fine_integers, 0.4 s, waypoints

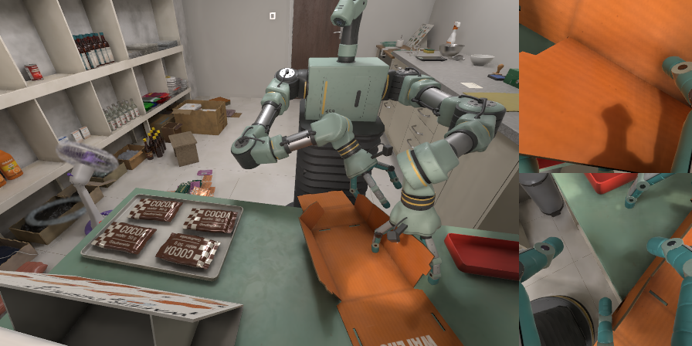R 473 85 72, 38 61 -69, 55 -76 -36, 100, tips 0 -58 146, 50 29 147, -50 29 147. L 631 120 30, 9 17 -98, -23 -95 -19, 131, tips 0 74 146, 63 -37 147, -63 -36 147. Base. Camera 1050 -168 527, -81 -14 -56, -15 99 -3
47258,8488,7188,-24054,-5916,-7585,9983,0,-5848,14625,5015,2877,14658,-4983,2858,14695,63087,11953,3050,-29329,3624,-1016,13052,0,7374,14638,6336,-3661,14657,-6332,-3605,14702,0,0,0

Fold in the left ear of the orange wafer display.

50197,3506,8602,-23193,-5701,-8359,10011,0,-5762,14622,4925,2818,14654,-4989,2893,14695,62787,12101,2099,-28882,3989,-889,12940,0,7162,14734,6299,-3628,14617,-6366,-3614,14693,-6,6,4
